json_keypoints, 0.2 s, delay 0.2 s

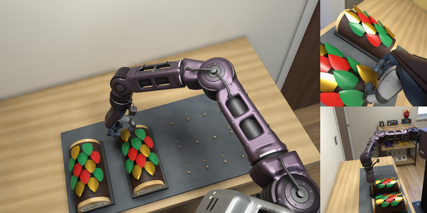R 544 -65 109, -32 -18 -93, 41 86 -31, 16, tips 14 19 91, 15 58 92, 5 38 54, -8 35 48, -18 35 43. Base. Camera 70 112 961, 46 -32 -83, -66 -75 -8
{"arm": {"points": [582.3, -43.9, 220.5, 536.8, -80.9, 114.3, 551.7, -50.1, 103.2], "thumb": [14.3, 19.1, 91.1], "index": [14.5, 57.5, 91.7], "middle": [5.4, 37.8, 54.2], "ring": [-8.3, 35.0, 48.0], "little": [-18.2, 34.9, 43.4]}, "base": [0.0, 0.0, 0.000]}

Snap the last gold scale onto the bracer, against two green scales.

{"arm": {"points": [580.7, -46.4, 211.3, 538.5, -76.8, 102.7, 547.1, -59.0, 96.3], "thumb": [14.0, 22.6, 89.5], "index": [14.9, 52.7, 89.2], "middle": [5.4, 37.8, 54.1], "ring": [-8.3, 35.2, 47.8], "little": [-18.0, 34.9, 43.3]}}
